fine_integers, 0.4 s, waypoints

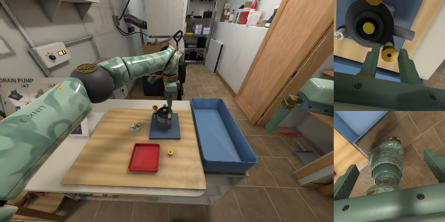R 382 -267 285, 0 0 -100, -32 -95 0, 110. L 641 78 155, 1 1 -100, 97 25 1, 31. Camera 178 14 493, 75 12 -65, 16 -99 0
38169,-26691,28457,-30966,5107,78,11000,64108,7765,15483,19213,24819,245,3146

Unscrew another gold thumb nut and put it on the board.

38177,-26693,28452,-30966,5106,79,11000,64154,7707,15562,28756,12896,247,3146
